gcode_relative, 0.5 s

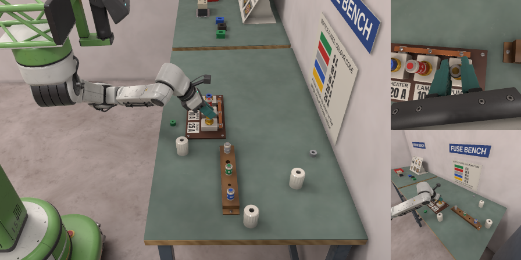R 766 191 78, 60 13 -79, 22 -98 0, 21. Base. Camera 722 -827 871, -1 76 -65, 100 -2 -4

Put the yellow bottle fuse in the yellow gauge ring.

G91 G1 X0.3 Y-0.8 Z0.1 A0.0 B0.0 C0.0 S33.8
